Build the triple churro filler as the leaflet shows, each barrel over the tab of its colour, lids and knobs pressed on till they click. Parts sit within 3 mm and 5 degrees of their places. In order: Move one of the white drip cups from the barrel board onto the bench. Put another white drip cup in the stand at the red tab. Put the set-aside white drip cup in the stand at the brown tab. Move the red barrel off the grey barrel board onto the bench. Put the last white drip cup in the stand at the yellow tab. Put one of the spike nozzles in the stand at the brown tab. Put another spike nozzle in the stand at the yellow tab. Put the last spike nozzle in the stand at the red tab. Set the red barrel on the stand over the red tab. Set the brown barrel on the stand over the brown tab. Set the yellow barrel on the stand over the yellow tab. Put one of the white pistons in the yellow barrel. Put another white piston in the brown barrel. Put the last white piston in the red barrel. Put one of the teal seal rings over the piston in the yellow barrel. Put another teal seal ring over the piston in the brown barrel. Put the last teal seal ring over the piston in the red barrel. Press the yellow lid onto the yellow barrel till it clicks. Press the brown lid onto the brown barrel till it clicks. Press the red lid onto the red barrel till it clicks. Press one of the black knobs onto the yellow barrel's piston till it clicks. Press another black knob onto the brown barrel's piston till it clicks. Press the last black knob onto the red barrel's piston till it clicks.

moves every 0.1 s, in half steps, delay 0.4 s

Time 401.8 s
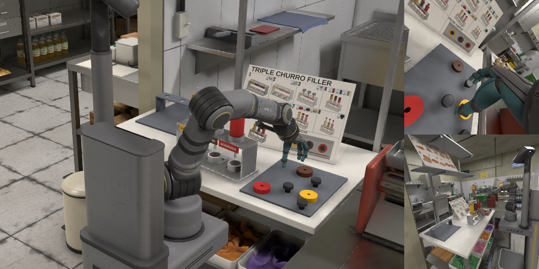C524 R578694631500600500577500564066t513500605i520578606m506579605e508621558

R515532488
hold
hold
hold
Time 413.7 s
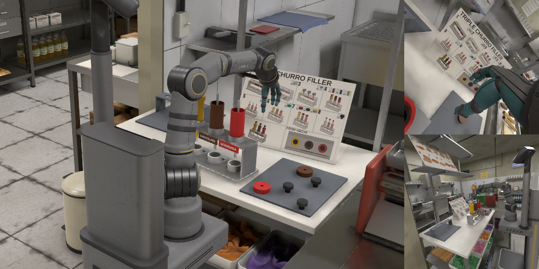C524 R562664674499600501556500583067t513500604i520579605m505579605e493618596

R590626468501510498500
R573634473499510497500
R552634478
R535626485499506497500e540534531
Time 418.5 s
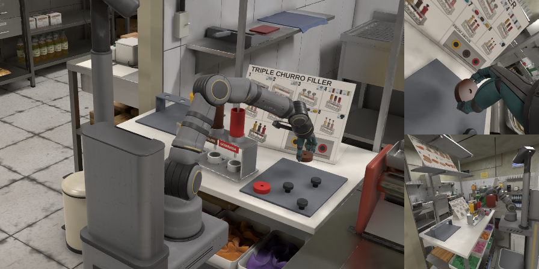C524 R592702664500600500565500576050t513508604i520571605m505571605e510629612

R394382524500496500500
R387390525
R378400526500496500500
R371410528499496502500
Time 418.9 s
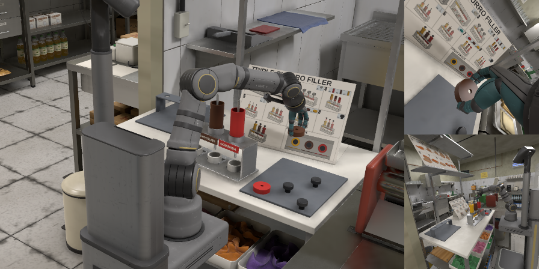C524 R581678666500600500563500578050t513508604i520571605m505571605e500622606

R366418531499496502500
R361426533499496502500
R358432534500496500500
R356436533500496500500
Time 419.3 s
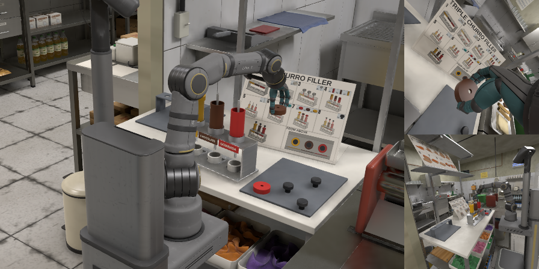C524 R564661670500600501562499579050t513508604i520571605m505571605e493617595

R359444532500496500500
R366456531
R387482525499496502500
R412506520
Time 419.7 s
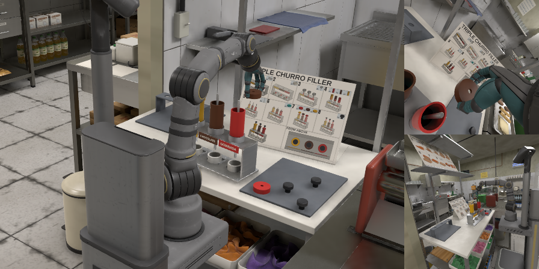C524 R543650675500600500560500580050t513508604i520571605m505571605e494615583

R442526513
R466532507500498500500
R483530505500498500500
R495522502
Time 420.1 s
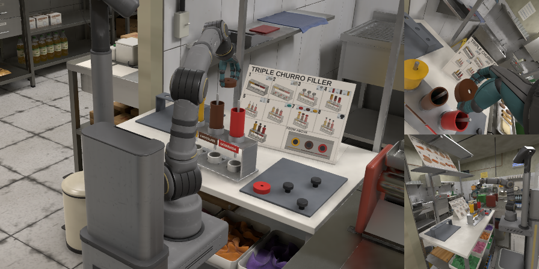C524 R523644679500600500559500581050t513508604i520571605m505571605e494615581

R499514502
hold
hold
hold
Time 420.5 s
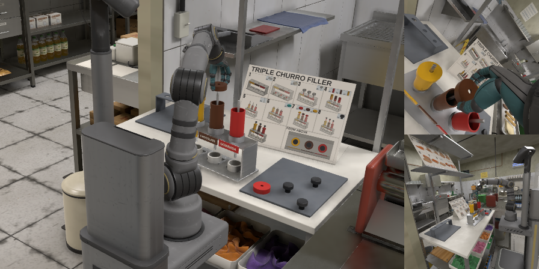C524 R517648680500600500558500581050t513508604i520571605m505571605e494615580

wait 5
R503510499t501520497i499489500m500491499
R500522500t502531493i499484498m500485497
R500534500t503534492i499482498m500484497
R500538500t503534491i499481497m500483496
R501546498
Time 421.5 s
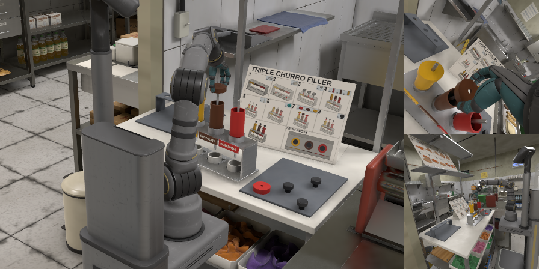C524 R517650680500600500558500582050t513508604i520571605m505571605e494615580

R503548499
R503546499
R502540501
R502534501
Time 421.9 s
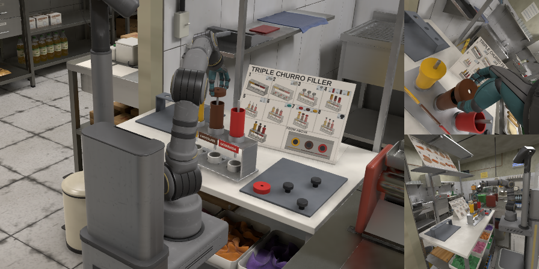C524 R516654680500600500558500582048t513509604i521569605m505570605e494615580

R502530501
R502526501
R501524498
hold
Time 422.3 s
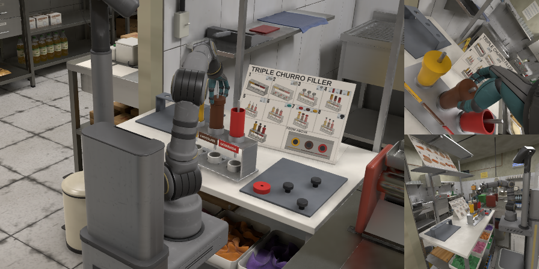C524 R516661680500600500558500582048t513510604i521569605m506570605e495615579

R502520501
hold
hold
hold
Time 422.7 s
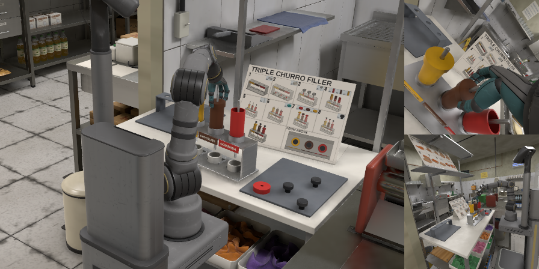C524 R516664680500600501558499582047t513510604i521569605m506570605e495615579

R502510501t501518498i499491500m500491499
R502502501t500501500i500500501m500500501
R502500501t500499500i500501500m500501500
Rt500499500i500501500m500501500
Rt500499500i500502500m500502500
R503496499t500498500i500503500m500502500
R503482499t500491500i499508500m500508500
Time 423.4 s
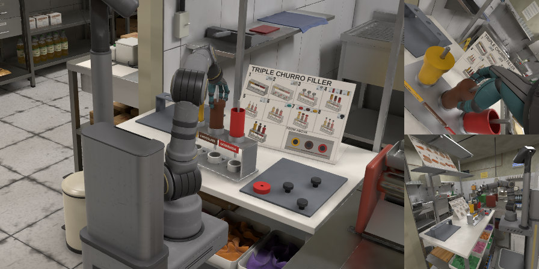C524 R516664680500600501558499582049t513509604i522570605m506571605e495615579

R503462499m500508500
R503428499t500495500i499504500m500505500e506502500
R506398494500498500500m499500500
R520390475500494500500t500501500m500499500
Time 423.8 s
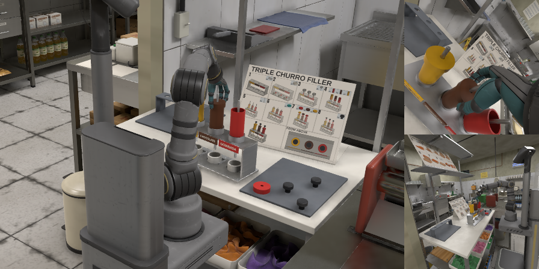C524 R516664680500600500558500582055t513506604i522573606m506573605e494615579

R538402452500492500500m500499500
R559442424500488500500
R577482402500488500500
R586520391500488500500e563526395
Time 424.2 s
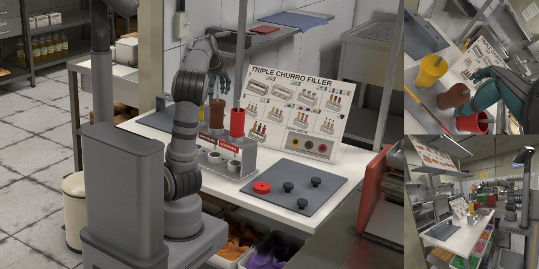C524 R517653680500600500557500582068t513499604i521579606m505579605e495615579

R589544387500488500500e558536391
R586562391498488499500e551544393
R582576396498488499500
R576588402498488499500
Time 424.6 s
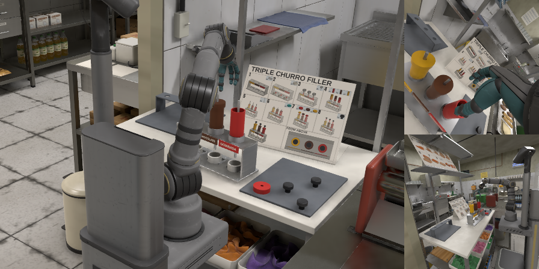C524 R525645669500600501553500585067t513500604i521579606m505579605e500616572

R571600409497488501500
R563612419499488502500
R555622428500488500500e517550434
R547632440500488500500e516546444
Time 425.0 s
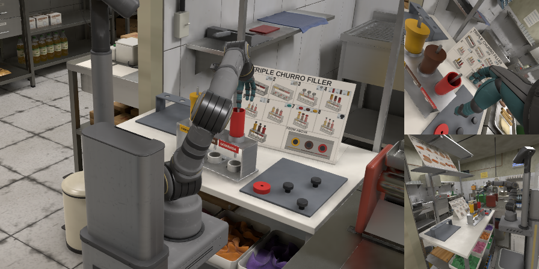C524 R538653653500600501547499588067t513500604i521579606m505579605e509622555

R539638450500488500500e516540457
R531644462498490499500e515530471
R523646470498490499500
R514640479
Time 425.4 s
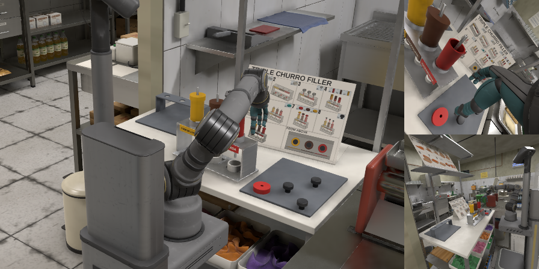C524 R548670640500600501542500591067t513500604i521579606m505579605e512629543

R509626486500494500500
R505600493500496500500
R501570496500496500500
R501540498
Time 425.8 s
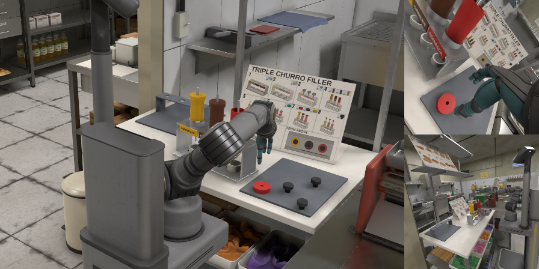C524 R553689634500600500537500593067t513500604i521579606m505579605e514635538

R500520500
hold
hold
hold
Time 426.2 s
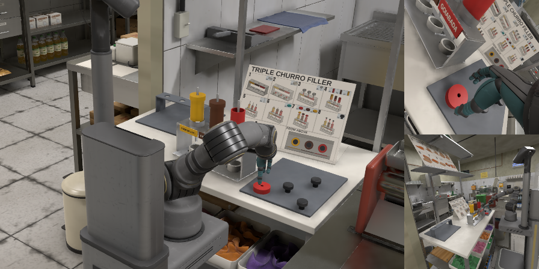C524 R554707633500600500534500594067t513500604i521579606m505579605e517635539

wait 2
R502516501
R504534501
R501544503
R501544503
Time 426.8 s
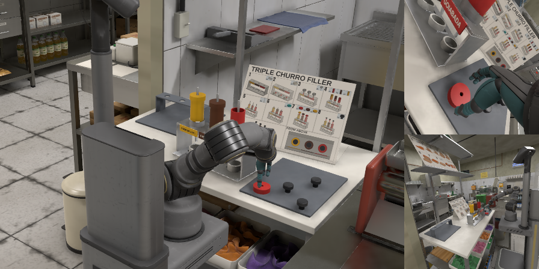C524 R554709633500600500534500594067t513500604i521579606m505579605e517635540

R499532502
hold
hold
Rt500504500i499498500m500497500
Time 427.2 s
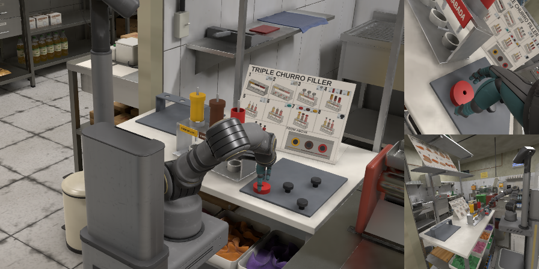C524 R554713633500600500534500594067t513500604i521579606m505579605e518634542

Rt500509500i499493500m500492500
R502500501t500513500i500489500m500488500
Rt500512500i500489500m500488500
Rt500499500i500493500m500499500
